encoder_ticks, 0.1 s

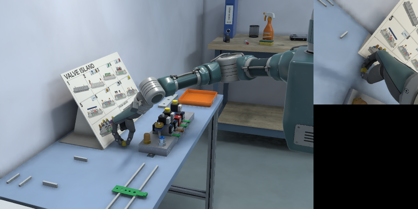R joints 76 33 -88 89 47 -62 60, 648 -58 25, 0 1 -100, 100 9 0, 12, tips 15 32 124, 24 58 125, 6 60 125, -10 43 56, -22 42 51. Torso joints 629. Base. Camera 51 859 556, 42 -84 -34, -89 -45 -1
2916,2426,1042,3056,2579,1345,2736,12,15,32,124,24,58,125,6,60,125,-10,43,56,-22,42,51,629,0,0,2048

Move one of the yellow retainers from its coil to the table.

2912,2425,1029,3052,2569,1359,2747,0,15,38,122,23,55,124,6,57,123,-10,42,56,-21,42,51,632,0,0,2048
